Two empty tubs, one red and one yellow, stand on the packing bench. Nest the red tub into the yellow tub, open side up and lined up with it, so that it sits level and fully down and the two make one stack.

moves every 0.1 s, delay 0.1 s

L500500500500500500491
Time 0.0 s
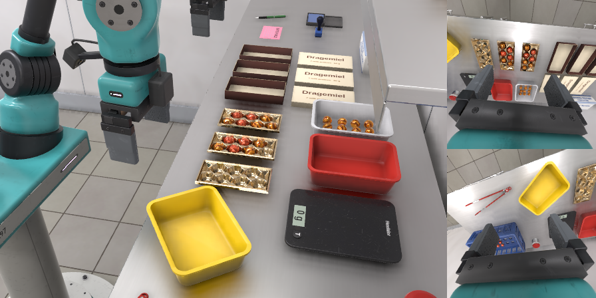C536 R473591383500600500531500595094 L495596503500600500531500595094

L503502498500502500500
L508506494500506499482
L515511489501510499500
L521515485501513499473
L527519481501516498500
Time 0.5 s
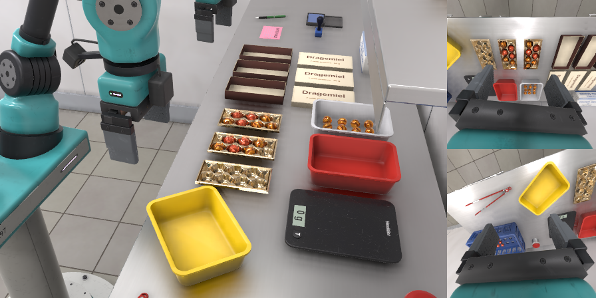C536 R473591383500600500531500595094 L498598500501600500539499592094

L530521479501517498465
L532524476501518498500
L532524476501518498475
L533524476501518498500
L533525476501518498484
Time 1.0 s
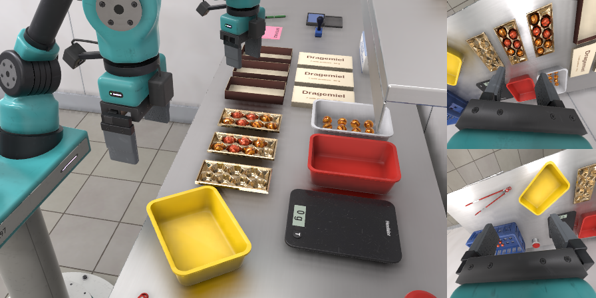C536 R473591383500600500531500595094 L516611487504600502569496572052

L532525477501519498500
L531526477501519497500
L531526477500518497500
L530526478500518498500
L528525480501518498500
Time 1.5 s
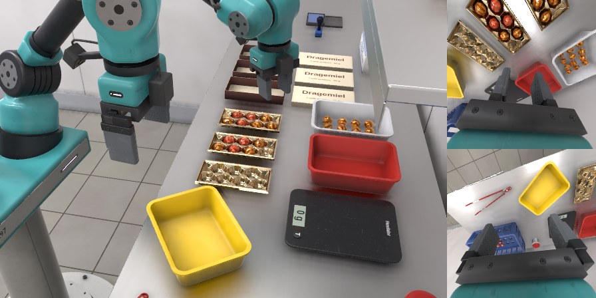C536 R473591383500600500531500595094 L532624476508600501588492547041

L527525480501518498500
L525524482501518497500
L522524485501518497500
L519523487501518498500
L516523488501518498500
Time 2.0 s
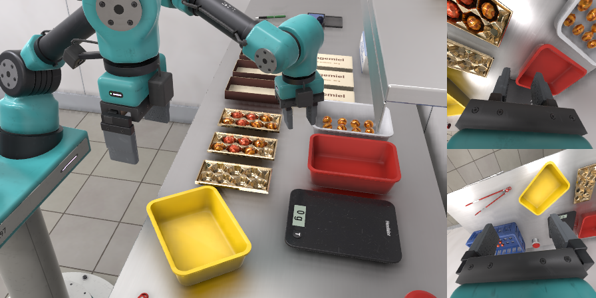C536 R473591383500600500531500595094 L547638465512599500599488511041

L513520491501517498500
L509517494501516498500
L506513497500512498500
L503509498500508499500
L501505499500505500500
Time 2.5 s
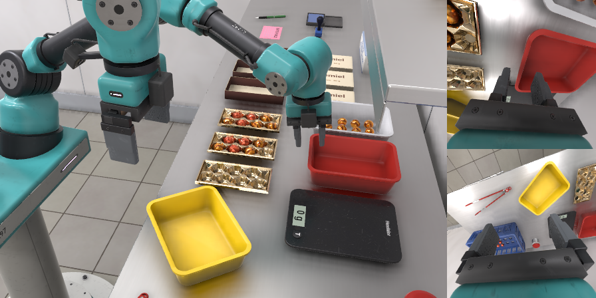C536 R473591383500600500531500595094 L552648462515599497597485483041

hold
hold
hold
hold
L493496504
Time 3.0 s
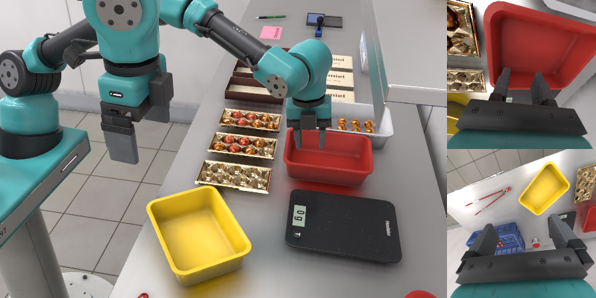C536 R473591383500600500531500595094 L553649461515599497597485480041

L485493508
L477494512
L473499514
L477503512
L486507507501500500500
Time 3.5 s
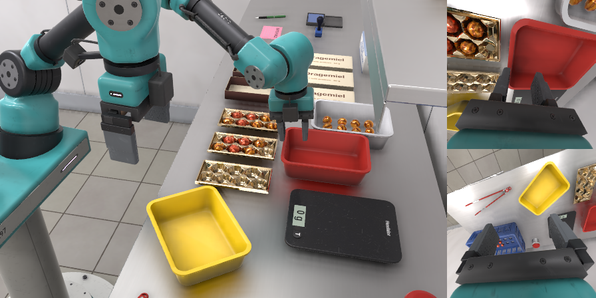C536 R473591383500600500531500595094 L542647467515599497597485480041

L494505503
hold
L500500501
hold
L500501500500500500492
L500506501
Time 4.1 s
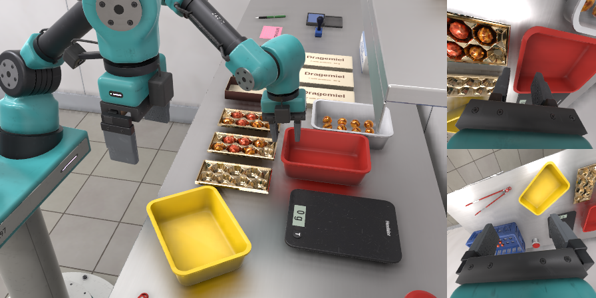C536 R473591383500600500531500595094 L540649468515599497597485480041

L499513503500500500484
L500516503
L501517502499501500492
L501514501
L501510500500500500500
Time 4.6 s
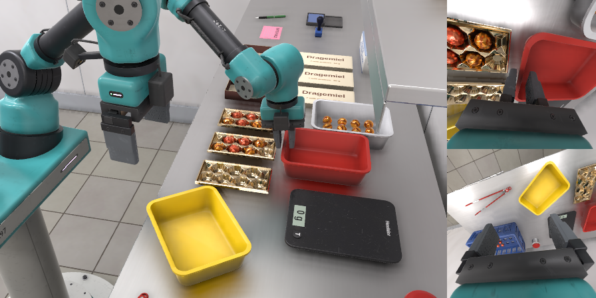C536 R473591383500600500531500595094 L540655469515599497597485479017

L500506500
hold
hold
L500499500500500500483
hold
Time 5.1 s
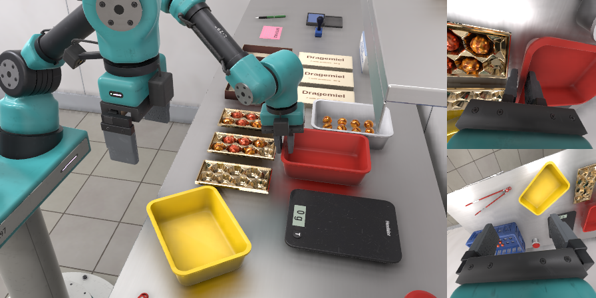C536 R473591383500600500531500595094 L540658469515599497597485479017

hold
hold
L501499500
L501493500
L500485500
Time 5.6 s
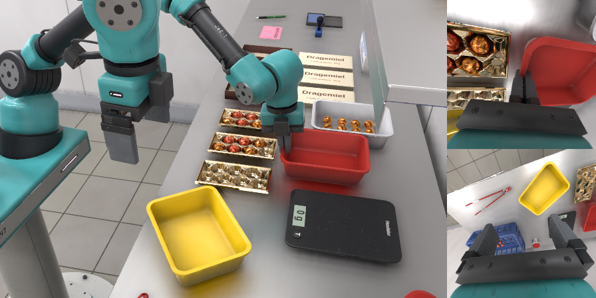C536 R473591383500600500531500595094 L540657469515599497597485479002

L500475500
L500469500
L500469500
L500473499
L500485499
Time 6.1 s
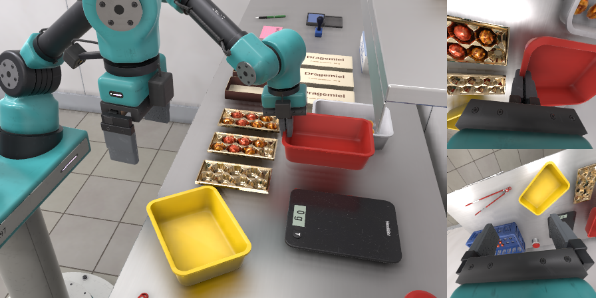C536 R473591383500600500531500595094 L540646469515599497597485479002

L500495500
hold
hold
L494497495500504499500
L486494489500508499500
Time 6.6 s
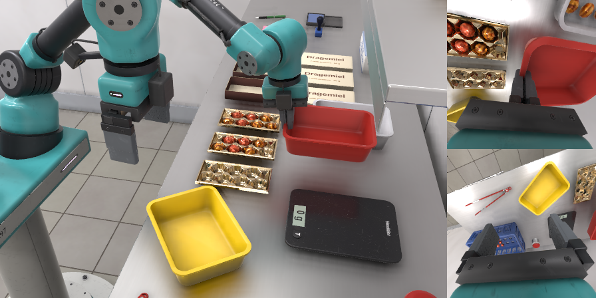C536 R473591383500600500531500595094 L540641469515599497596485478002

L477491482500511500500
L470491477500514500500
L464492472500516500500
L460493470500516500500
L460495469500516500500
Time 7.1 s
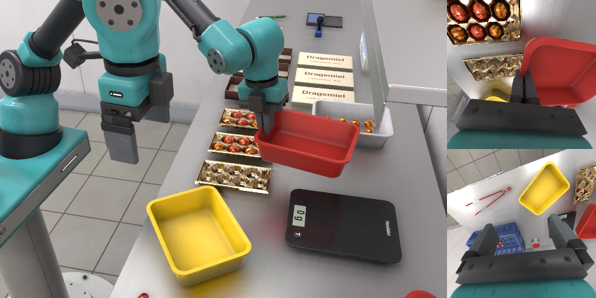C536 R473591383500600500531500595094 L524636457514599493588485455002

L461496470500516500500
L460499469500516500500
L459500469500515500500
L460501469500515500500
L461503470499516500500
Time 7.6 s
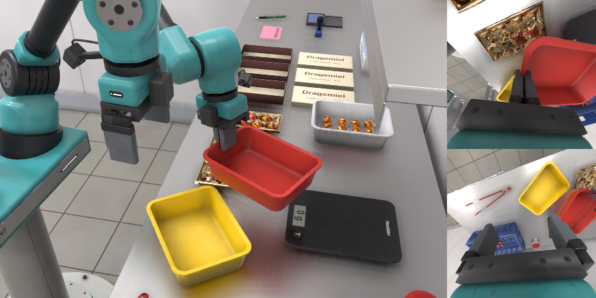C536 R473591383500600500531500595094 L502635440512599490571485431002

L462505471499517500500
L465506474500517500500
L471508478500516500500
L478508483500514500500
L486507489500510501500
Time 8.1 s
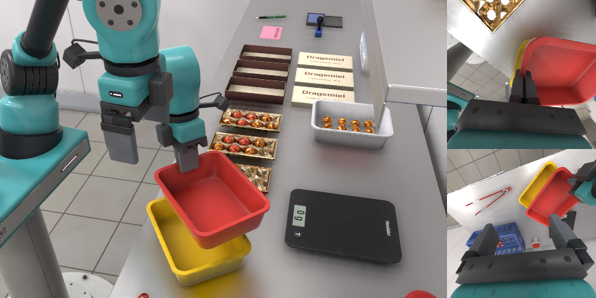C536 R473591383500600500531500595094 L485638427509599487549485414002

L491505493500506500500
L497503497499503500500
hold
hold
hold
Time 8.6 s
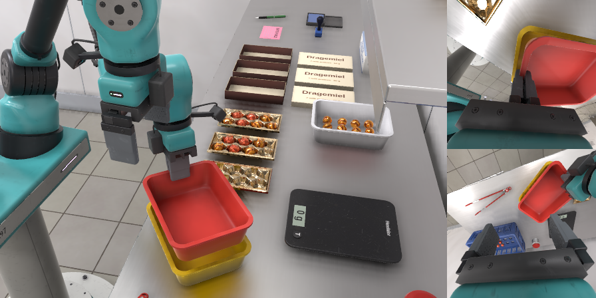C536 R473591383500600500531500595094 L481641423506599486539484409002

L500503501500500500500
L500508501500501501500
L500516500
L501520500
L500519500
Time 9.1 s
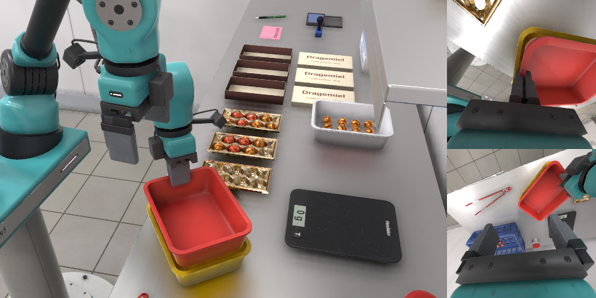C536 R473591383500600500531500595094 L481646424505599486538485409002

L500515500
L500511500
L500507500
L500503500
hold
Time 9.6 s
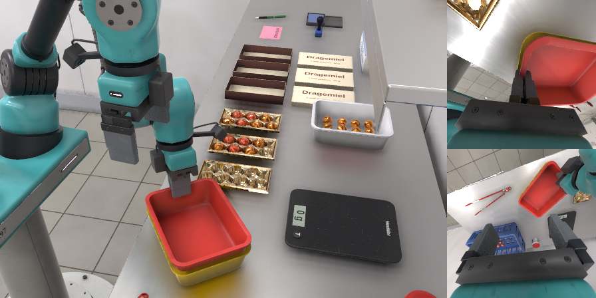C536 R473591383500600500531500595094 L481652424505599486538485409002

hold
L500500500500500500522
hold
hold
hold
hold
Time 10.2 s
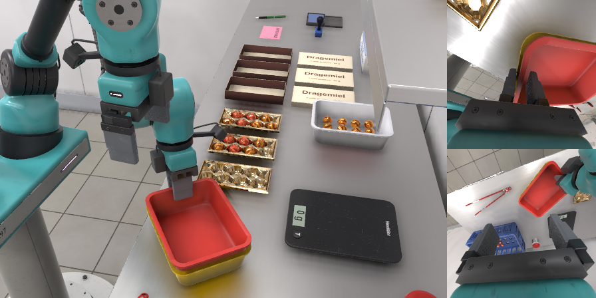C536 R473591383500600500531500595094 L481652424506599486538485409024

hold
L499494501500500500515
L498484502
L496473505500500500526
L494464509
L489460513500500500523
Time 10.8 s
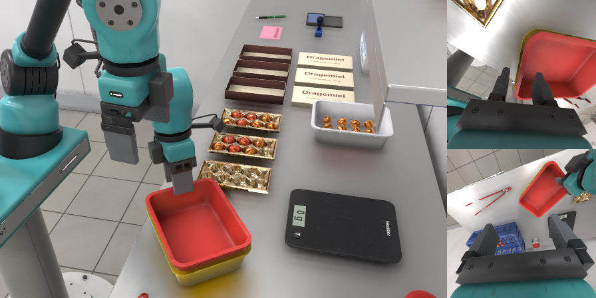C536 R473591383500600500531500595094 L480648424506599486538485409042

L485461516
L484467517501500500521
L485475515
L489486511
hold
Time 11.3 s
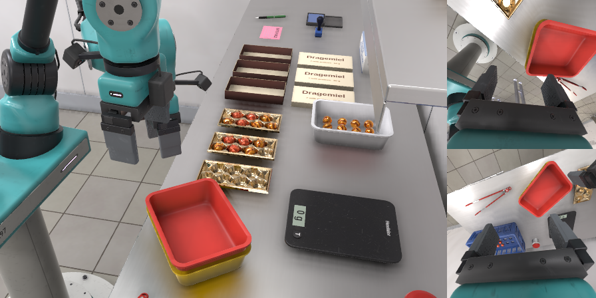C536 R473591383500600500531500595094 L474628432506599486538485409083

L499499501
hold
hold
hold
hold
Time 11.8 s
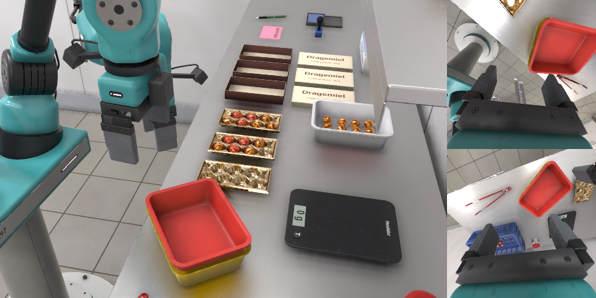C536 R473591383500600500531500595094 L472626434506599487538485409084

hold
hold
hold
hold
hold
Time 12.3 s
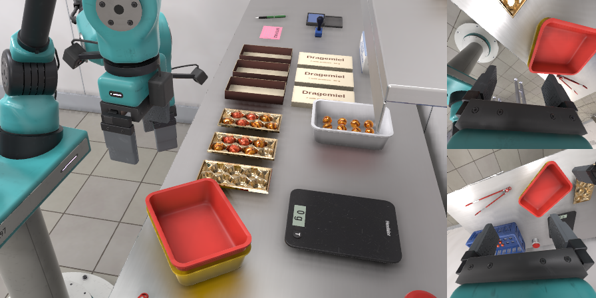C536 R473591383500600500531500595094 L472626434506599487538486409084

done
